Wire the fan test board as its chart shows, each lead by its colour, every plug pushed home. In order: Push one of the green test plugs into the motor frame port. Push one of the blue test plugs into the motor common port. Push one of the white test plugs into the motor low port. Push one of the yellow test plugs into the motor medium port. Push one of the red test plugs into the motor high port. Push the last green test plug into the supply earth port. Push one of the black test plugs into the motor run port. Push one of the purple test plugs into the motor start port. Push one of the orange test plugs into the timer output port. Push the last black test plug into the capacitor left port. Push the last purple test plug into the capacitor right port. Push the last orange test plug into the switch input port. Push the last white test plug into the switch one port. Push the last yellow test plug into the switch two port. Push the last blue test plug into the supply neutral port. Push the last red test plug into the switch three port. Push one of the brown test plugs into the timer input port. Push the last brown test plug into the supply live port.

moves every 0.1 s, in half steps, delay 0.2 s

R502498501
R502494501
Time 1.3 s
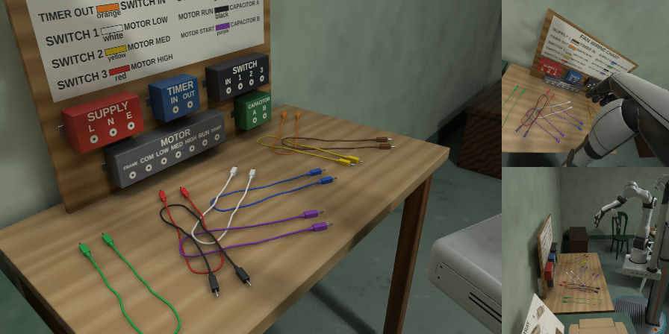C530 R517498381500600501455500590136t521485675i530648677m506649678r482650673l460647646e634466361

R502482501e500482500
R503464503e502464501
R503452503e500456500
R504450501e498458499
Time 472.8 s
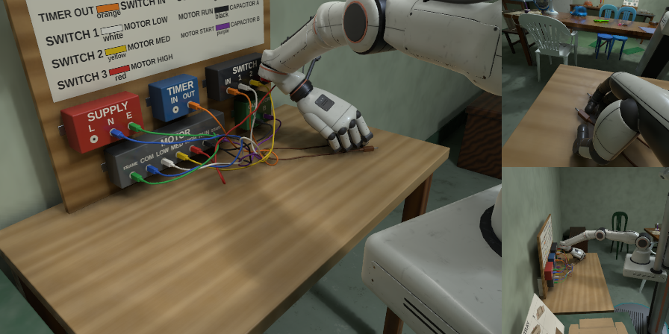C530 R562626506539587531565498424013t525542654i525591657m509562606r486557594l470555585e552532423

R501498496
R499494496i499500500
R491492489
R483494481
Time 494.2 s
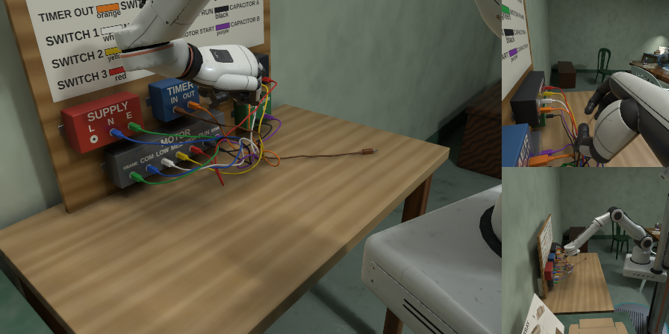C530 R494579470510581558594473520010t524545655i525590657m509562605r486557594l470555585e530478377

R568506517502536505500
R566506517502534505500
R566506517501534504500
R566508517501536504500
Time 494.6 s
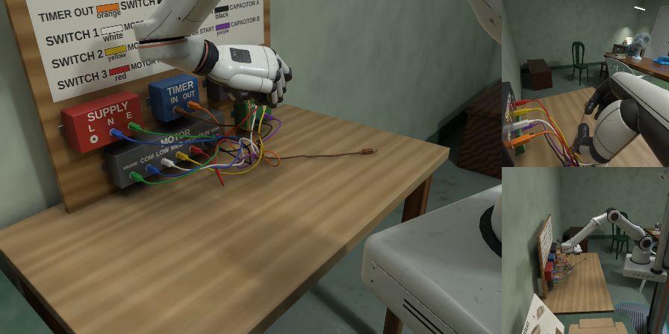C530 R507580473520580556597477498010t524545655i525590657m509562605r486557594l470555585e531481384

R566510517502536505500
R566510517502536507500
R564510516502534507500
R564510516502534505500
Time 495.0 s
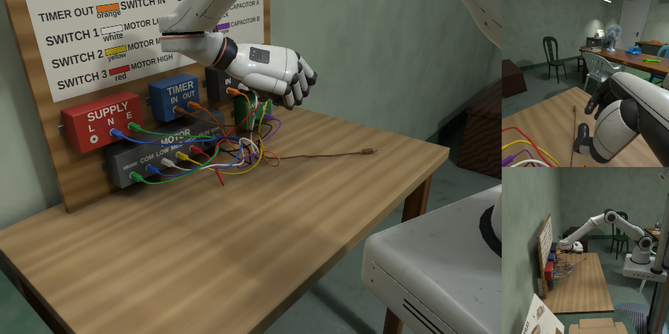C530 R521582476531581550594482471010t524545655i525590657m509562605r486557594l470555585e534484391

R564512516501534504500
R566514517500536506500
R562516517502536507500
R560520516502534505500
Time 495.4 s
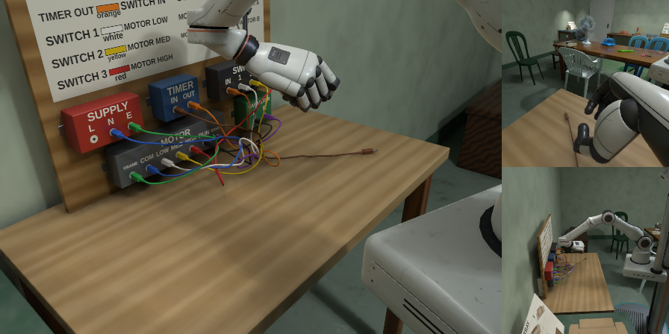C530 R535585480539582541584486447010t524545655i525590657m509562605r486557594l470555585e539489399

R557526518502534505500
R554532516502534507500
R550540515502534507500
R545546516504534508500
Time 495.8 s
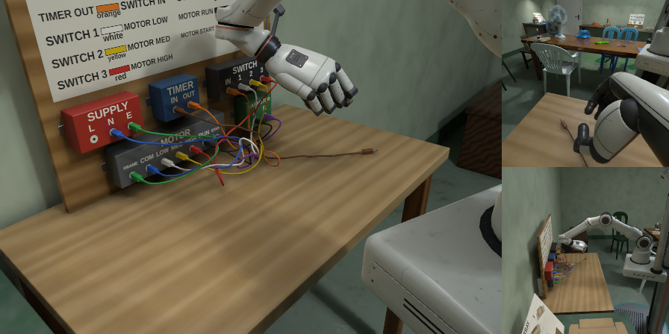C530 R547591483545583531567491426010t524545655i525590657m509562605r486557594l470555585e544496408

R539556516504534508500
R535562514504532508500
R528560512504530508500
R522554510504526508500
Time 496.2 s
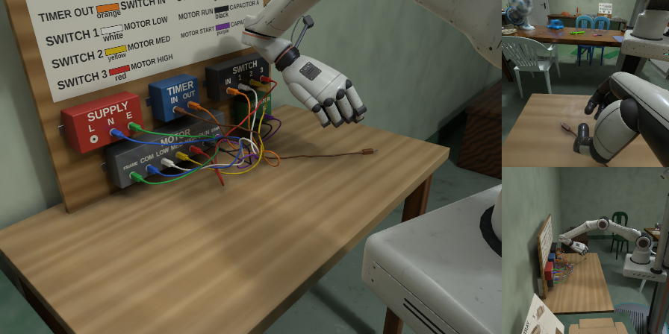C530 R556604486548585521546495411010t524545655i525590657m509562605r486557594l470555585e550509417

R516544508502518507500
R513534505502514505500
R506516502
hold
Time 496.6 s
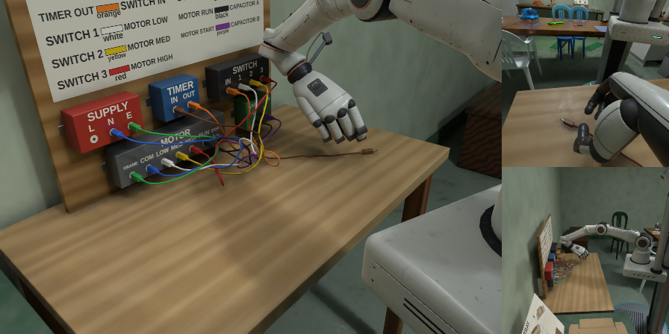C530 R560614487548587514531498405010t524545655i525590657m509562605r486557594l470555585e553521422

hold
hold
hold
hold
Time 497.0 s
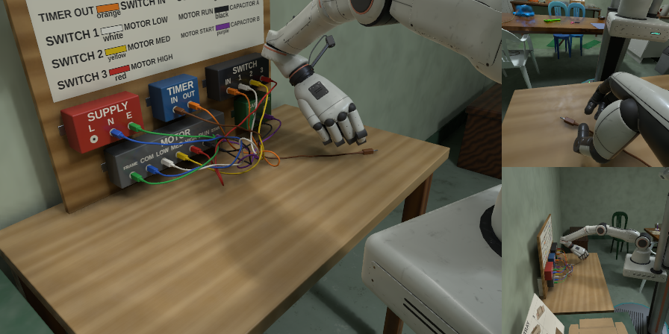C530 R560615488548587514530499405010t524545655i525590657m509562605r486557594l470555585e554521422

hold
R501500498
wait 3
R518506498
R534514499
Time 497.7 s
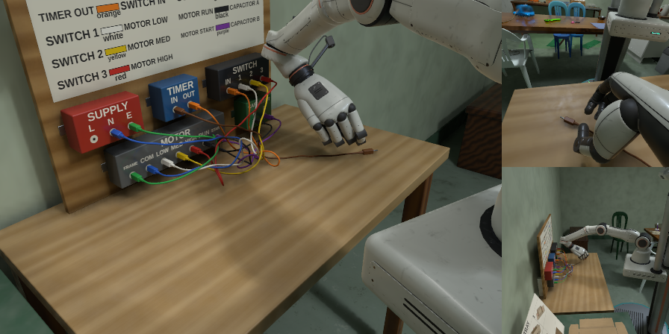C530 R560615488548587514530499405010t524545655i525590657m509562605r486557594l470555585e554521422

R540524501
R533528503499498502500
R526530498
R518526496
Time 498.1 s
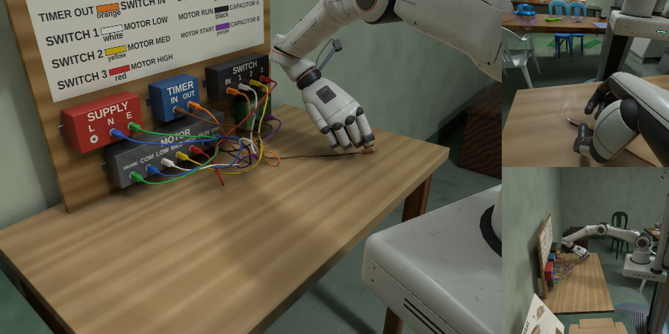C530 R566619488547587514531499405010t524545655i525590657m509562605r486557594l470555585e557521423

R511518493
R505508491
R503500491
R504498489
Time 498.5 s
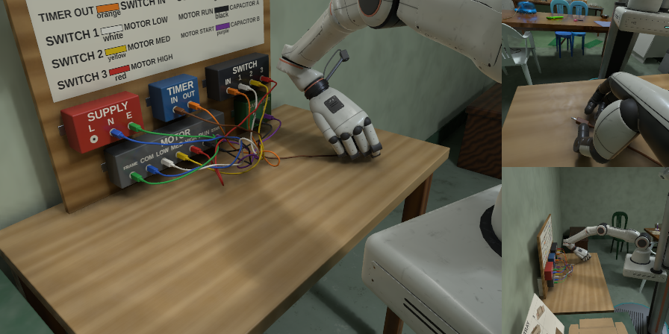C530 R569624487547587514531499405010t524545655i525590657m509562605r486557594l470555585e558522424

R504498489
R505498487
R505496487
R505498487
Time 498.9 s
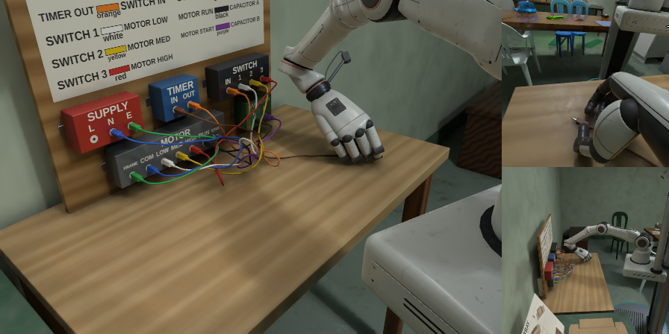C530 R570624485547587514531499405010t524545655i525590657m509562605r486557594l470555585e558518423

R503504492
R501510496
R501510498
R501506498
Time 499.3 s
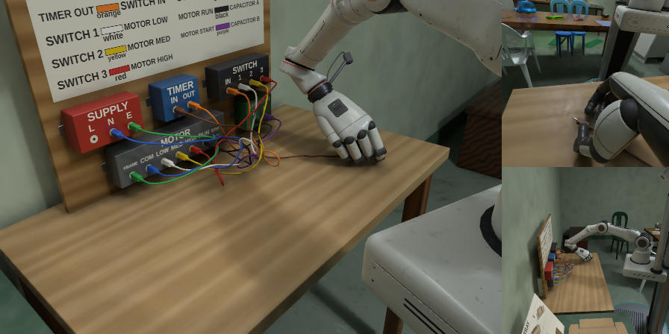C530 R571625483547587514532499405010t524545655i525590657m509562605r486557594l470555585e558517423

Rt500499500i500499500
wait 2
Rt499504500i500495500
hold
Ri500495500
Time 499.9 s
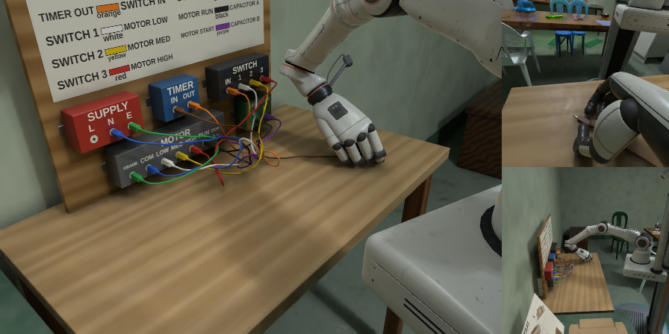C530 R571626483547587514531499405009t525545654i525589656m509562605r486557594l470555585e558518423

Rt500503500i501495500
hold
Ri500495500
Rt499503500i500495500
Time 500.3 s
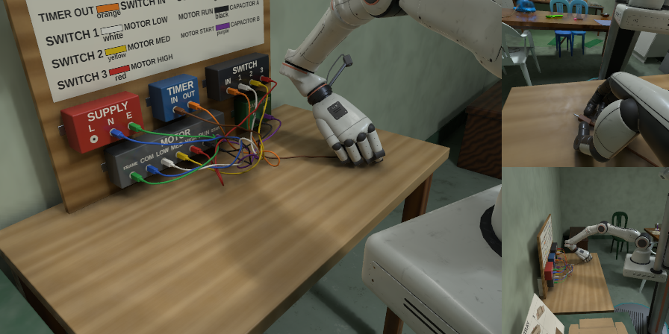C530 R571626484547587514531499405002t525549654i526582656m509562605r486557594l470555585e558518423

Rt500505498i501494497m500500499r500500498l500500499
Rt501513494i503488493m500500496r500500496l501500496
Rt502519490i504482488m500500495r500500496
Ri503483490m500500495r500500496l501501496
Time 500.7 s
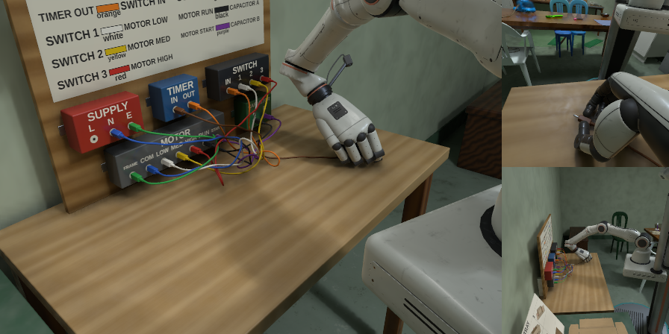C530 R571626484547587514531499405000t525550654i526580656m509562604r486557593l470555584e558518423

Rt502520491i503481489m500500496r500500496l501501496
Rm500500496r500500496
Rm500500496r500501496l500501497
Rm500500496r500501496l500501497
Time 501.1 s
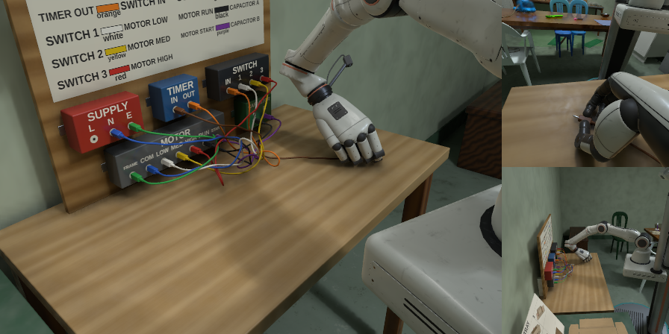C530 R571626484547587514531499405000t525551653i527579656m509562598r486557587l470556578e558518423

Rt503519491m500500496r500501496l500501497
Rm500500496r499501496l500501497
hold
Rm500502498r499502498l500501498
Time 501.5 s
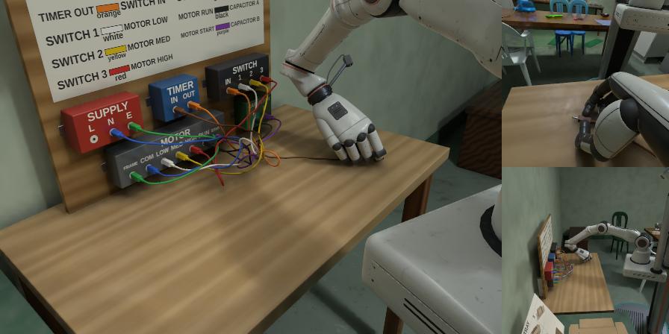C530 R571626484547587514531499405000t524552653i528579656m509562592r486558582l470558574e558518423

R501496498
R501490498
R503480499t504517492i502482489m500501499r500502499l500501500
R503470499t503513494i501486492m500501498r500502498l500501499
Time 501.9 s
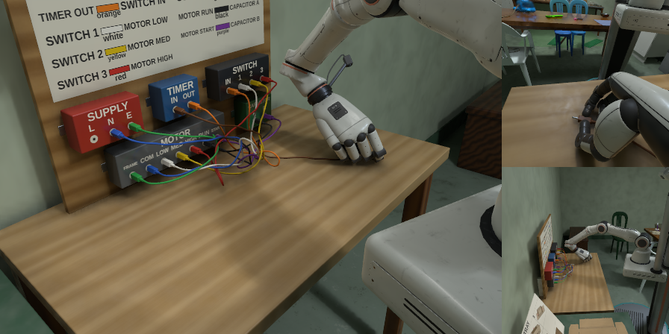C530 R571626484547587514531499405000t524552653i528579657m509564590r486559580l469559572e558518423

R496462492499498497500t503508497i501490495m500501497
R489452483498492495500t503508497i502492495m500500499r500501499
R479436476496486492500t503509496i502491494
R469422468493482491500t502509496m500499501l501500501
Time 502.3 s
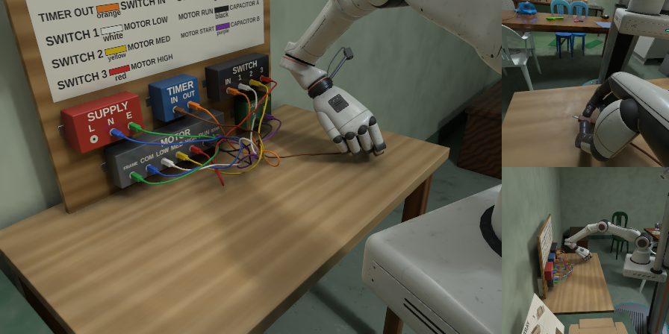C530 R570618482548587515534498406000t525551654i526579657m509565587r486561578l468560571e557511421

R456416462491478489500t502511495i502488494r499500500
R445416456492476487500t502513494i502487493m500500501
R433428454492474487500t503515493i502485491
R423442454492470487500t503517492i502483490
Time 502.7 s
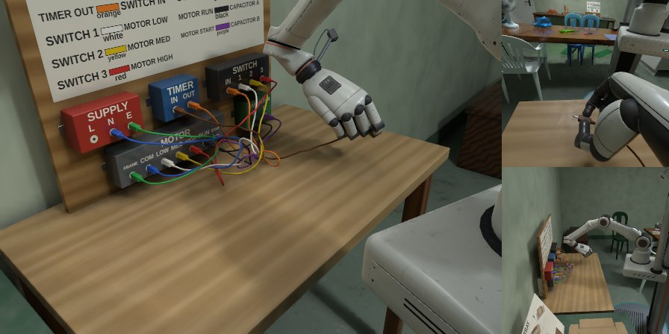C530 R561600475550584519549491413000t525552654i527579656m509564588r485561579l469560572e551497412

R412456455494466487500t504519490i504481488
R406468453493466489500
R406476453493466489500t503520491i498480488
R406480455495464490500t505521490i504480488
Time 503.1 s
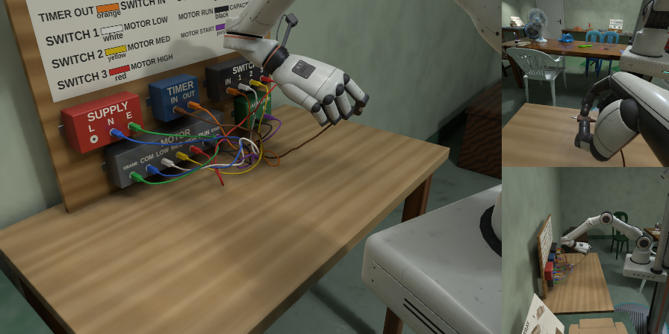C530 R545590467551582527566483426000t525552653i529579656m509564589r485561579l469560572e540490401

R410482454496464492500
R414484455498464495500
R416484456498464495500
R418486455498464495500
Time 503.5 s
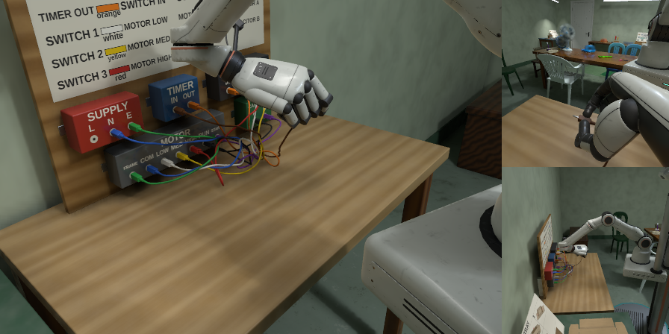C530 R524586458547580538582476447000t525552654i526579657m509564589r485561579l469560572e530488390

R419488453497464497500
R419488453497464497500
R423486454497464497500
R423486454497462497500
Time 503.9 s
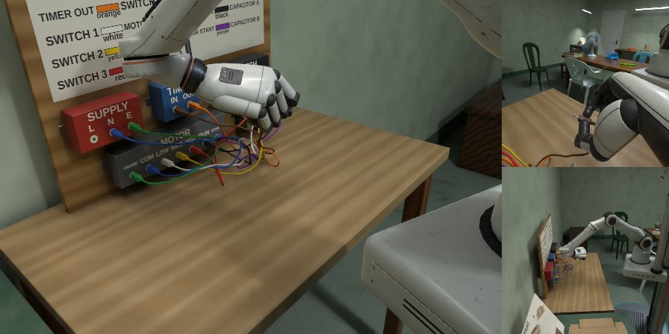C530 R505583448539579548592472472000t525552654i526579657m509564589r485561579l469560572e523487379

R425486455498462499500
R425488455498464499500
R425486455498464499500
R424486457498462499500
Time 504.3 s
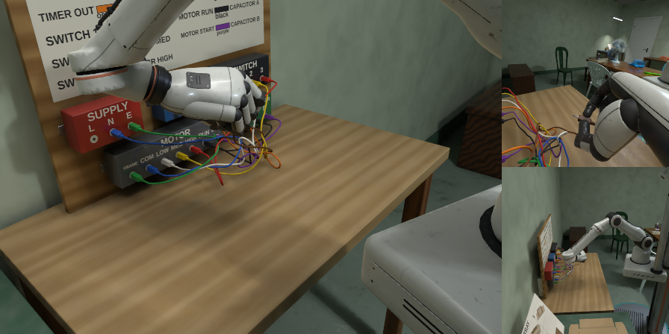C530 R487581439526579555595469499000t525552654i526579657m509564589r485561579l469560572e519485368

R426486457498462499500
R423486459499462497500
R430488465498466499500
R443492476498474499500
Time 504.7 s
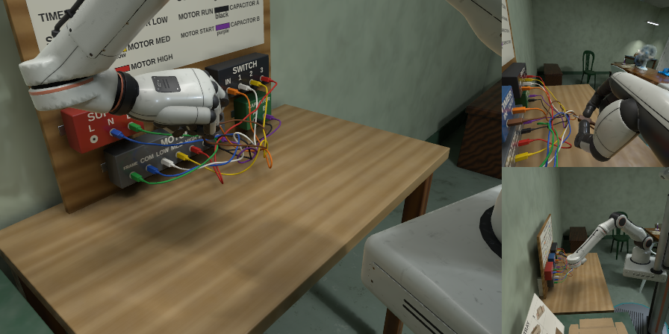C530 R467578429510579560590467529000t525552654i526579657m509564589r485561579l469560572e517483358

R464492488500484500500
R486496493499492502500t503519490i504482489
Rt502515493i503485492m500500499r500501499l500500499
Rt502510496i502489495m500501498
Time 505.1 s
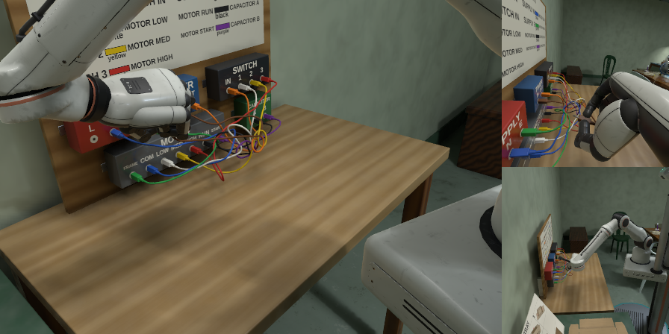C530 R458577425503580560585466541000t525552654i526579657m509564589r485561579l469560572e516484355

Rt502509496i502491495m500500499
Rm500500501l501500501
hold
R504498501
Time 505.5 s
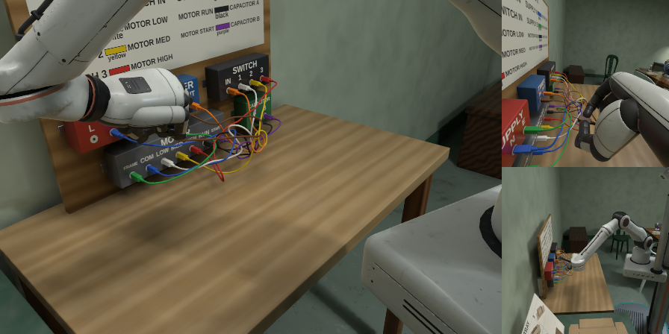C530 R458577425502580560585467541000t525551654i526579657m509565587r485562578l468560571e517483355

hold
R504498499r500500501
hold
hold
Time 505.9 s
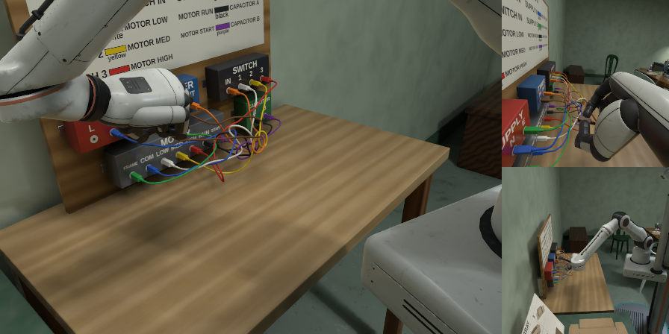C530 R458577425502580560585467541000t525551654i526579657m509565588r485562579l468560572e517483355

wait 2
R488496498500494500500
R470494494500488500500
R457492489501484498500
R447492488499480497500
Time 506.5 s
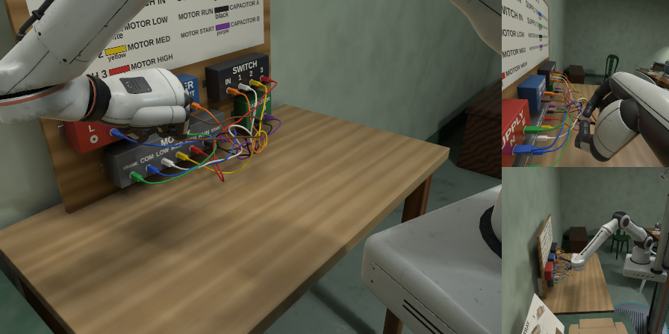C530 R456577425500580560584467544000t525551654i526579657m509565588r485562579l468560572e516483354

R439492487498478499500
R434490488500474500500t503511495i502489494
R439492487500476500500t503513494i502487493
R448496491500480500500t503515493i502486492
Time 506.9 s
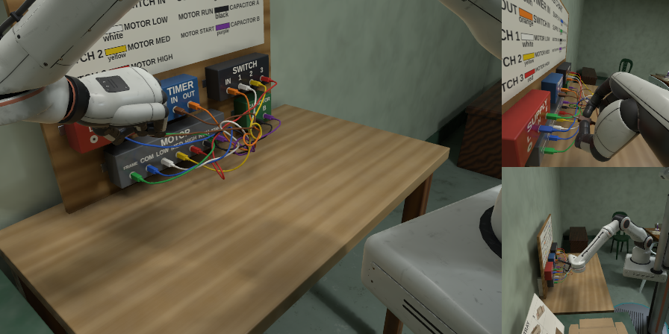C530 R443576423493581559576466556000t525551654i526579657m509565588r485562579l468560572e514486352

R463516502500488500500t504514493r500500499
R477538511t504515493
R487544514t503513494i502488493
R492534510t504515493i503486492
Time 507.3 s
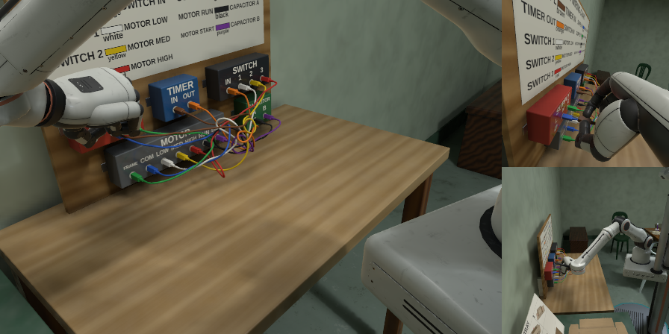C530 R432578422487581557568465564000t525551654i526579657m509565588r486562579l468560572e511492352

R496522505t504517492i504484490
R499512504t504516492i503484491
R499504502t502511495i498488493m500500499r500500499l500500499
Rt503508496i496490494
